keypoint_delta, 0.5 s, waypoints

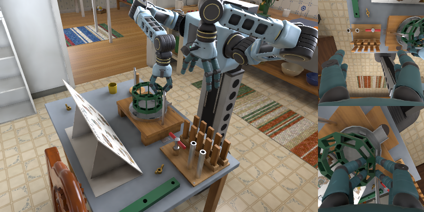R 27 548 878, -4 100 0, 100 4 -4, 14, tips 17 -15 130, 19 15 130, -19 15 130, -19 -16 131. L 153 372 685, 0 100 0, -56 0 83, 112, tips 19 66 131, 19 -66 131, -19 -66 131, -19 66 131. Base. Camera 734, 2 59 81, 100 -4 0

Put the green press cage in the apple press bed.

R504503501512499502485499503t501523488i499466479m499466479r499536476 L500500500 B500500500
